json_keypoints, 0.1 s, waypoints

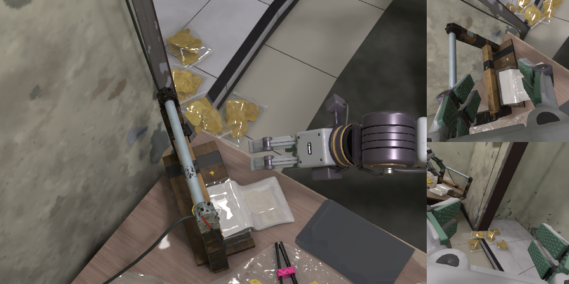R 433 -61 265, 55 83 -7, 83 -54 12, 112. L 386 663 184, 75 14 -64, -38 -71 -60, 74. Camera 65 1116 1091, 39 -38 -84, -80 -59 -11
{"right": {"points": [367.7, -161.2, 274.0, 378.4, -25.7, 257.5, 488.4, -96.7, 273.1]}, "left": {"points": [295.4, 646.4, 260.8, 368.1, 629.8, 155.8, 403.8, 695.7, 211.7]}}

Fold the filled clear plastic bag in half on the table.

{"right": {"points": [367.8, -161.1, 274.1, 378.5, -25.6, 257.7, 488.6, -96.6, 273.4]}, "left": {"points": [316.7, 651.8, 248.3, 378.6, 652.7, 136.3, 413.7, 712.6, 191.2]}}
